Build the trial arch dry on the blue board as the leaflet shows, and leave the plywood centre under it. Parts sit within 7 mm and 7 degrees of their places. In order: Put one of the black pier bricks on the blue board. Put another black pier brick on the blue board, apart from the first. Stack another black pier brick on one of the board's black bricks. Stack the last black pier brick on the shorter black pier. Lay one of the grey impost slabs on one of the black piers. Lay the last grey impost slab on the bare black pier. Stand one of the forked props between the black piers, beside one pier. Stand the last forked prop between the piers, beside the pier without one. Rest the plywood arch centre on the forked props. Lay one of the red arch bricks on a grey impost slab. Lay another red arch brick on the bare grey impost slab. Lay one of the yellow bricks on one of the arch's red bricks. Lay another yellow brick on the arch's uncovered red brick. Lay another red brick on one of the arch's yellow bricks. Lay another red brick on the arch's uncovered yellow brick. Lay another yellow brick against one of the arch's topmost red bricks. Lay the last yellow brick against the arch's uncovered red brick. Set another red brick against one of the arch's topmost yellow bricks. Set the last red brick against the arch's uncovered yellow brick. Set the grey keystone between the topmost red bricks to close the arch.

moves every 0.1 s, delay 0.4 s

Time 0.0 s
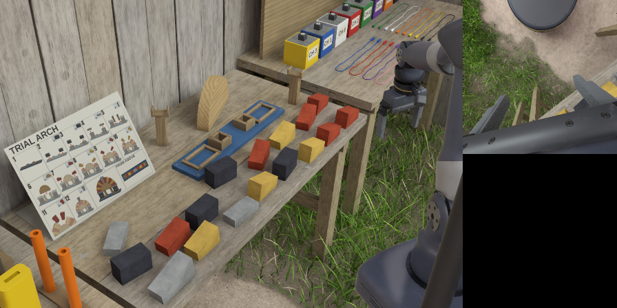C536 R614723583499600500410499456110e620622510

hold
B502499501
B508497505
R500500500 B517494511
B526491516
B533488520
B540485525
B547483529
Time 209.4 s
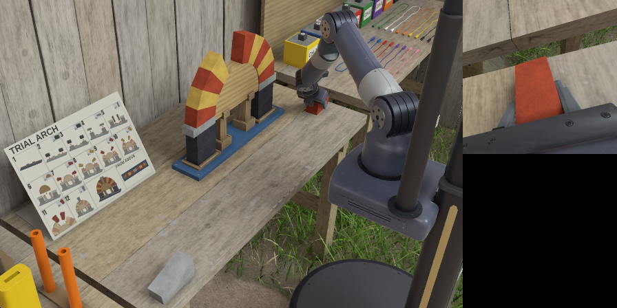C536 R586797741534577553584500445050e583681666

R487449488494501504500
R484449486492501505500
R481447485491501505500
R480448484491500506500
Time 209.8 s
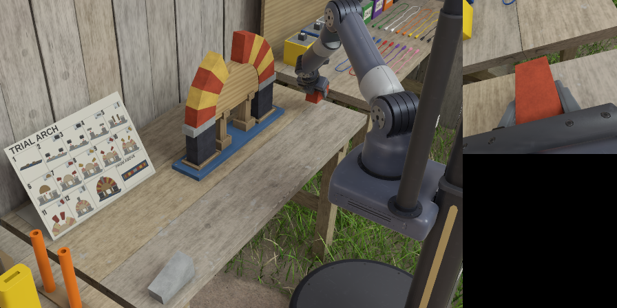C536 R584781739532580551584501446050e584670662

R480451483491500506500
R479451482491501506500
R477451481490501506500
R475451481490500506500
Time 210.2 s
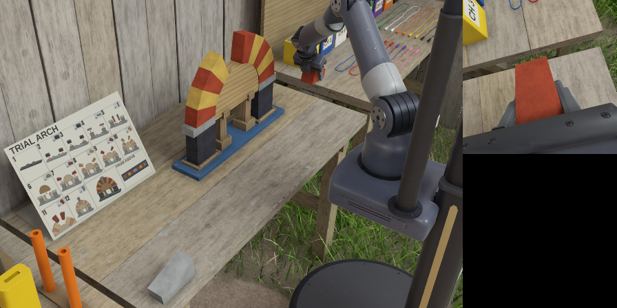C536 R577760733527587540583500444050e585654652

R475453480491500506500
R473452479491501507500
R473454478491501507500
R472455477491501506500
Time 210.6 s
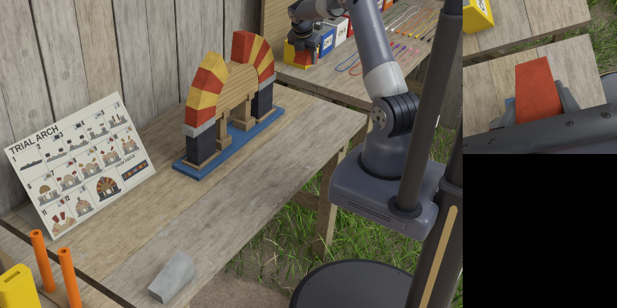C536 R567739726519594528583500444050e587644643

R471456476491501506500
R468456475490501506500
R467458475490501506500
R465460474491500507500
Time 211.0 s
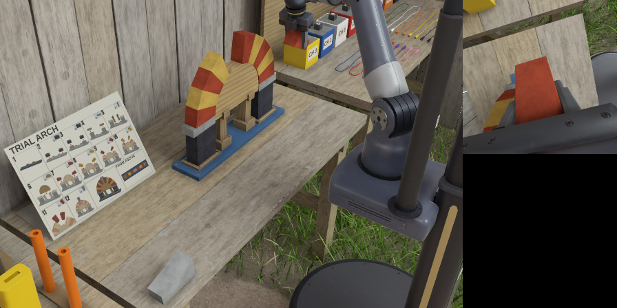C536 R555720717509598515582501443050e587638637

R465463472491500507500
R463464470491501507500
R462469471491501506500
R460472470491501506500
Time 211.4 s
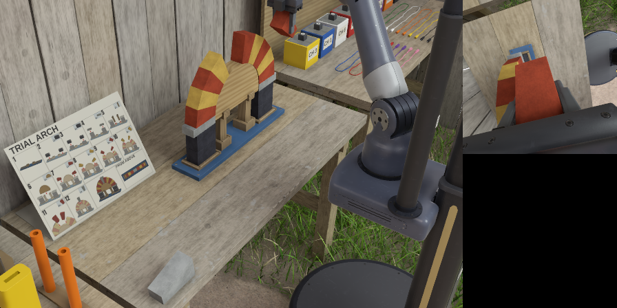C536 R541702707501600501582500443050e584637634

R457476467490501507500
R457482467491501507500
R456491467491500506500
R455500466491500506500
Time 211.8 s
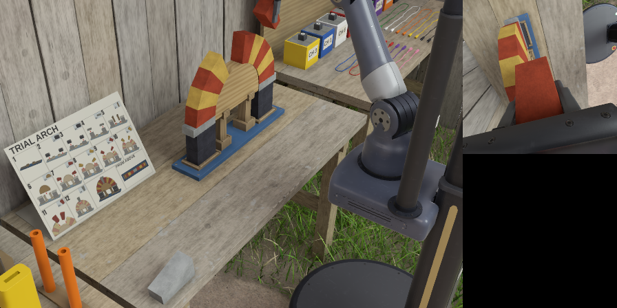C536 R525688694491599488582500442050e579639633

R458514469491501507500
R463525473492501506500
R475532482495500504500
R485534489497500503500
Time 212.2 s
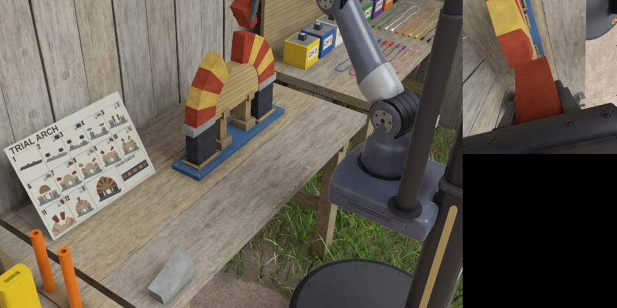C536 R505682680482595474581500442050e572643633

R494528495
R499519499499500501500
R501510501
hold
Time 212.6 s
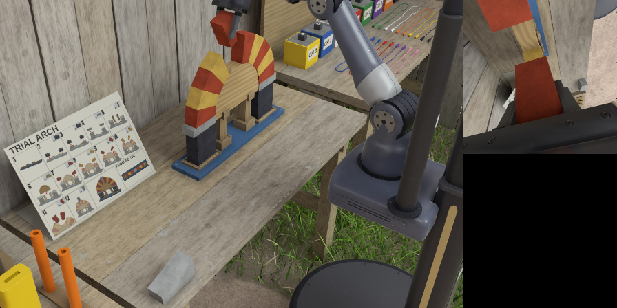C536 R491694670475591466581500441050e566646631

hold
hold
R502505500
R503514501
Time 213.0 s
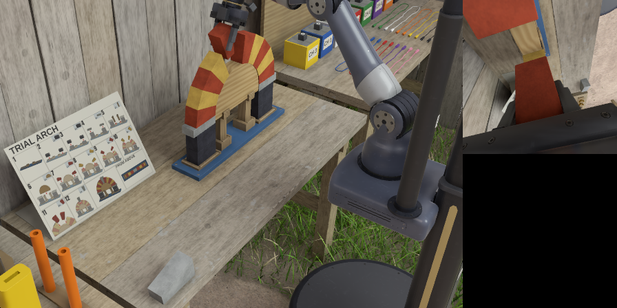C536 R490702670474590464581500441050e565646632

R504521502500501499500
R504523502
R503519502
R502513502
R502507501
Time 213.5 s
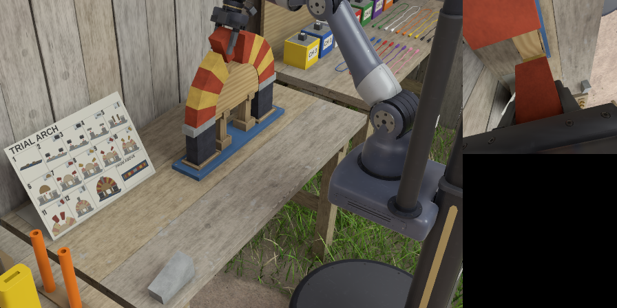C536 R490707670474590464581500441050e565646632

R502504500
R502501500
hold
R501498500
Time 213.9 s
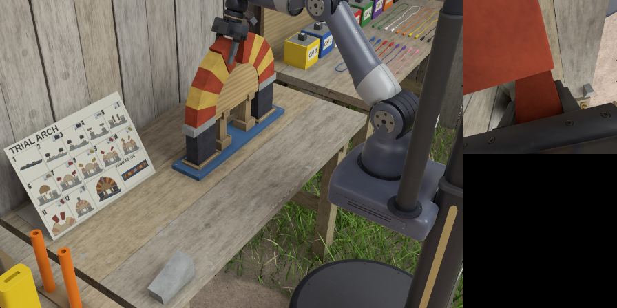C536 R491715671475590465580499440050e565648633

hold
hold
R501499499500500500516
hold
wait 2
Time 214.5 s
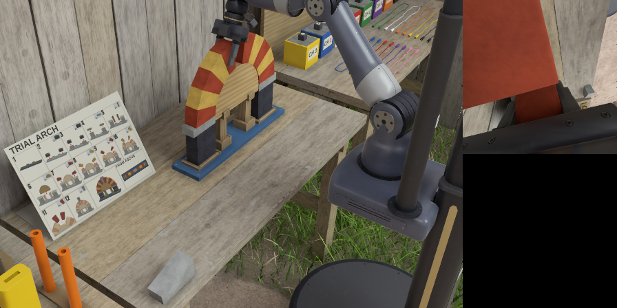C536 R491716671475590465580499440050e565648633

R501500500
hold
hold
R503495501
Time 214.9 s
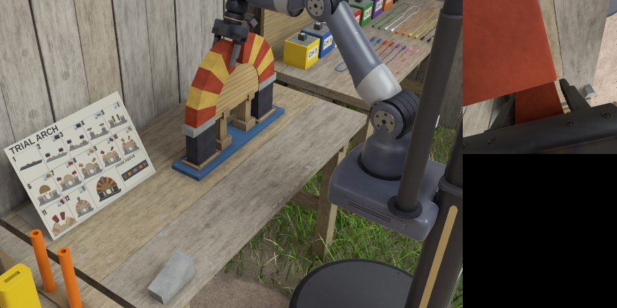C536 R491716671475590465580499440066e565648633

R504489503
R505479505
R507471507
R508467508
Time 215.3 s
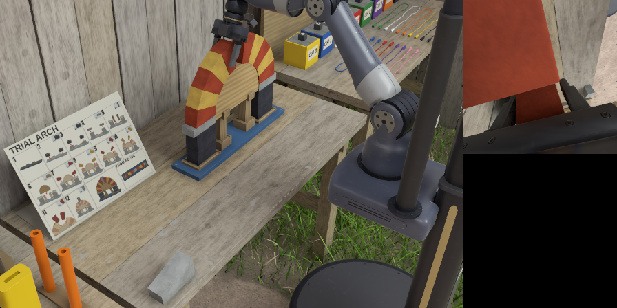C536 R491716671475590465580499440066e565648633

R506466504
R499470490
R493476475
R489482461499500501500
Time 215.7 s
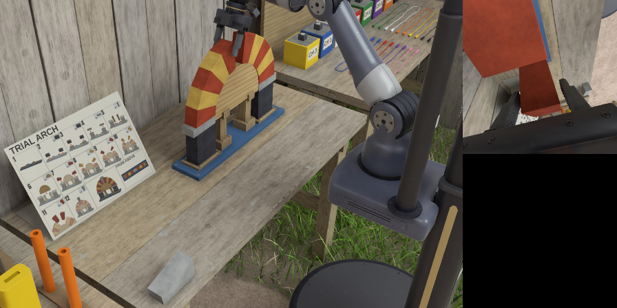C536 R493706674475590465580499440066e566647634

R487489453499500501503
R486496449499500501500
R486501448498500502500
R487504447498500502500
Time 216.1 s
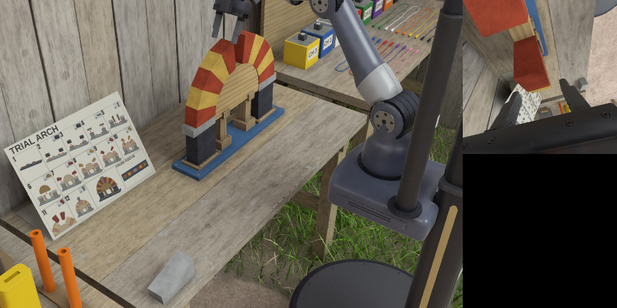C536 R492695668475590464580499440066e567644631

R488507448498500502500
R489510447498499502500
R490512450498499502500
R491515449498500502500
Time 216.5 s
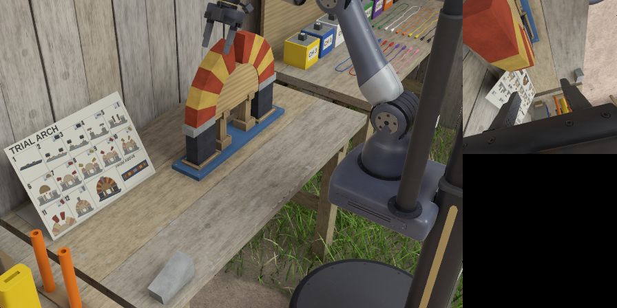C536 R485694646473589463580499440069e569636619

R492517449498500501500
R492518450498500501500
R493520451497500502500
R494522452
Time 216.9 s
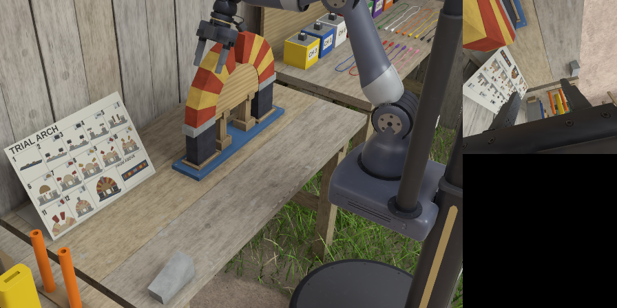C536 R480699623471587460580500441069e570631609

R494524453498500502500
R495525452498500502500
R496526453498500502500
R496527453497500502500
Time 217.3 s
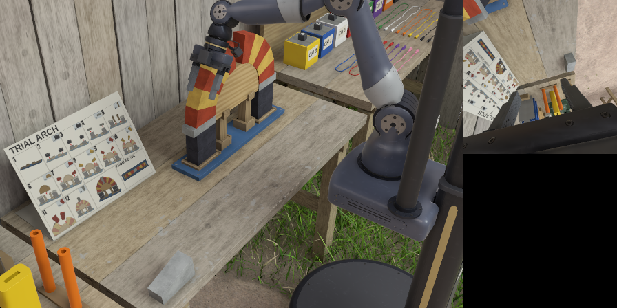C536 R476708601469585457580499440069e570630601

R497529454
R498530455498500502500
R498530456498500502500
R498531457497499502500
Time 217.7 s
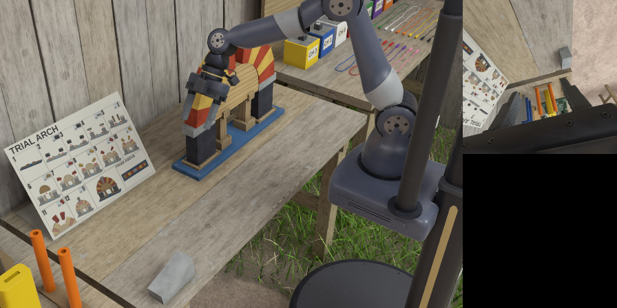C536 R474719580467583455580500440069e567630594

R499532458
R499533459498500502500
R499535459498500502500
R500535461497500502500
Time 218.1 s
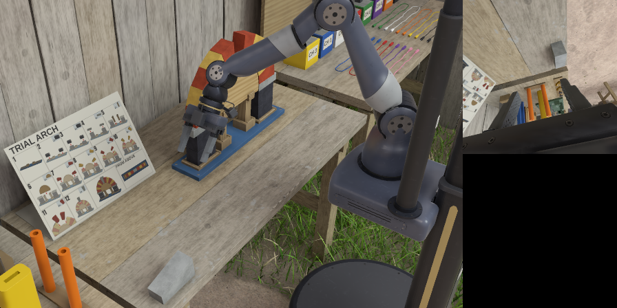C536 R472733561465581453580500440069e561633587

R500536462
R500538463498500501500
R499538465498500502500
R498535472
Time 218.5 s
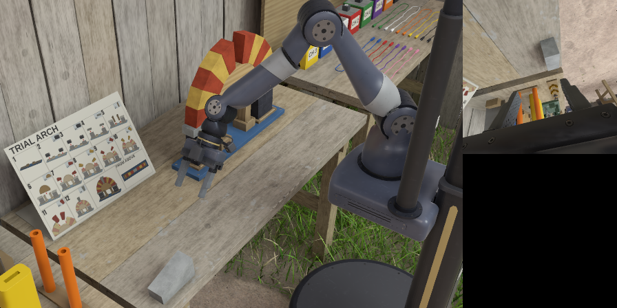C536 R471748543464579450580500441069e552640579

R496533478
R496525485
R497517491
R498508496
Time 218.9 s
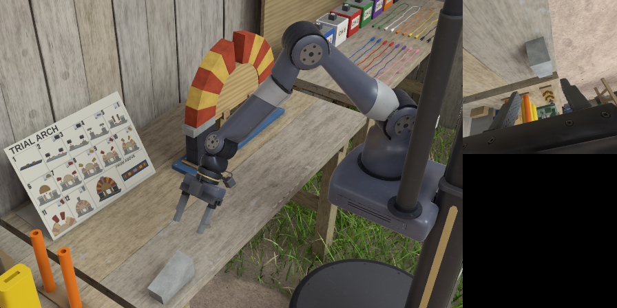C536 R471765527462577448580500440069e543651570

hold
hold
hold
hold
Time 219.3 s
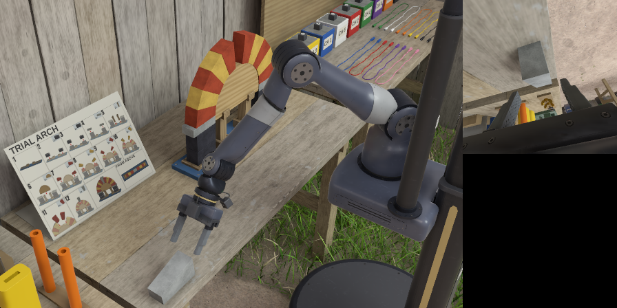C536 R469776521462577448580500440069e537660565

hold
R501499502
R500498502
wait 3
R499508497
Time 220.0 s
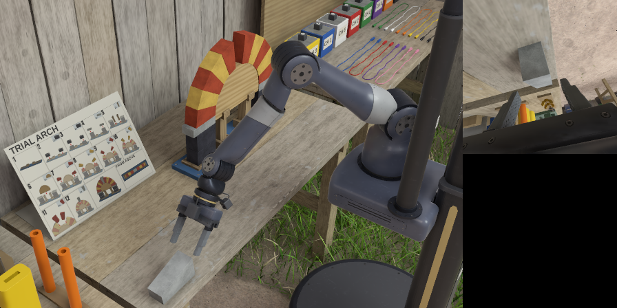C536 R468776521462577448580500440069e537661564

R496517494
R494524491
R492526488
R492529487
R492528488
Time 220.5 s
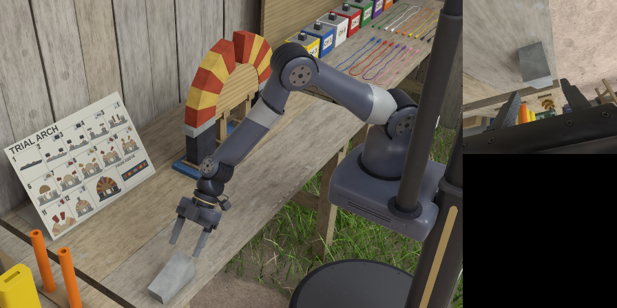C536 R468778520462577448580500440069e536662564

R494522491
R496516493
R498509496
R499505498
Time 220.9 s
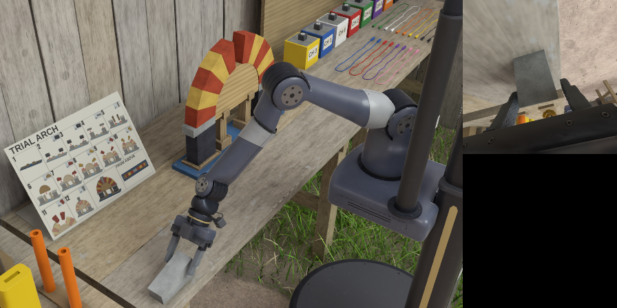C536 R464790515462577448580500441069e532673560

R500501499
hold
hold
R500499501500500500472
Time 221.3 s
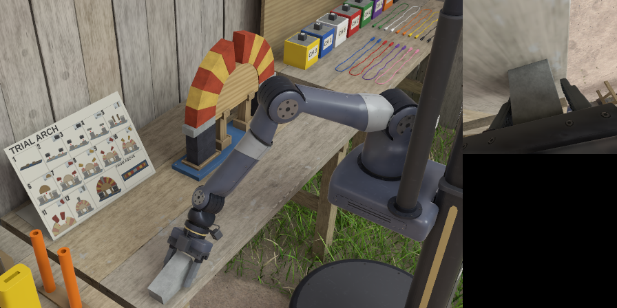C536 R462797512462577448580500440069e529682558

hold
R501499500
hold
hold
hold
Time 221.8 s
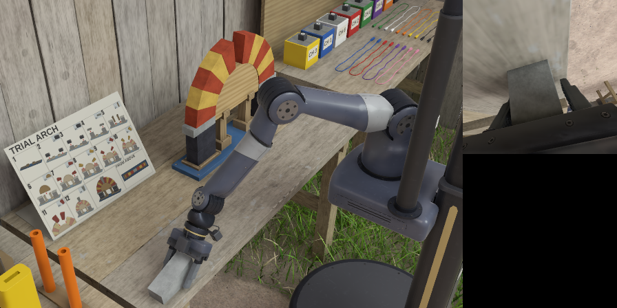C536 R461797512462577448580500440069e529682558

hold
hold
hold
hold
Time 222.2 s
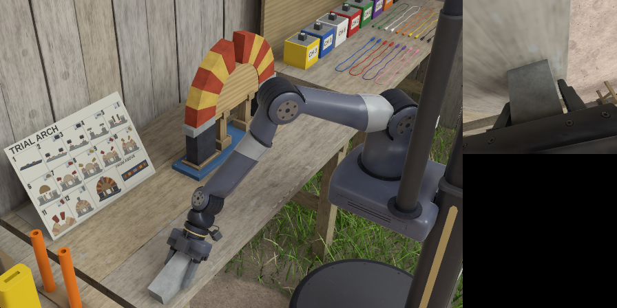C536 R461797512462577448580500440056e529682558

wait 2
R501494501
R501489501
R501478505
R503469512500500500500
R505461521501500499500
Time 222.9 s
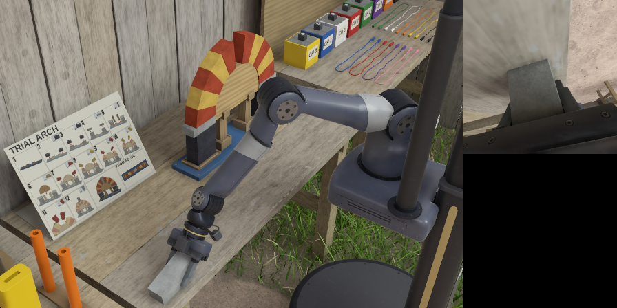C536 R462797512462577448580499440050e529682558

R507457528503500498500
R507457533505500496500
R508458534507500495500
R508458536508500495500
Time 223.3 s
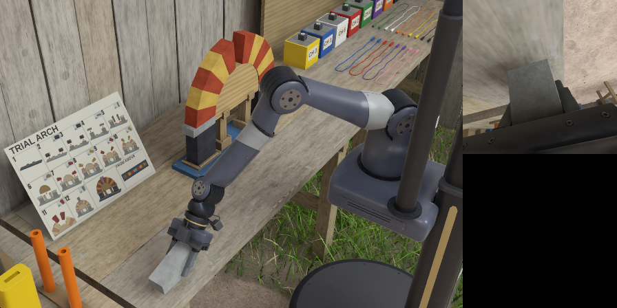C536 R463788516463578449580499441050e531676560

R509457538509500494500
R509458539509500494500
R509459539509501494500
R509460539509501494500
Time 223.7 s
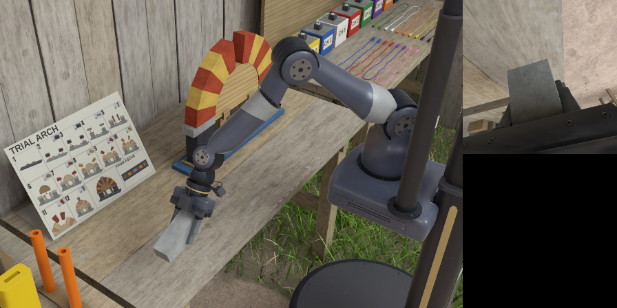C536 R466771529469584456581499441050e537660567

R509460540509500494500
R510460541509500494500
R510461541509500494500
R510461542509500494500
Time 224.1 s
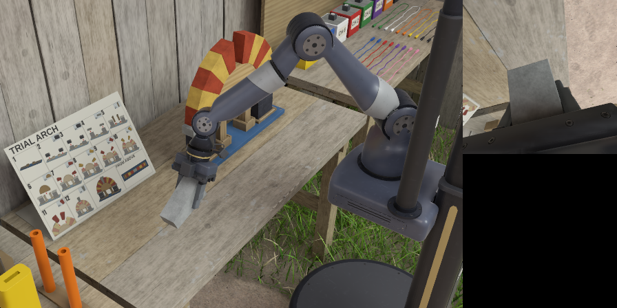C536 R470754546477592468581499441050e546647574

R510462542509501494500
R511462542509501494500
R511462542509500494500
R510463543509500494500
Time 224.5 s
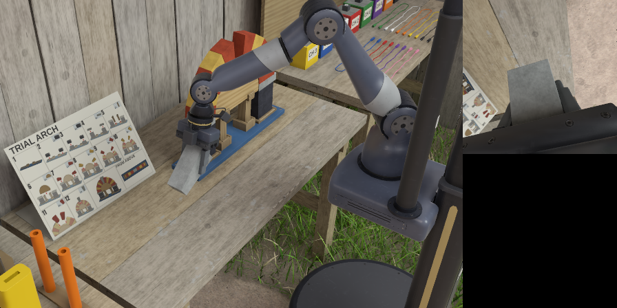C536 R474739563487597481581499441050e553639580

R510464544509500493500
R511465544509500493500
R512465544509500494500
R512465545509500494500
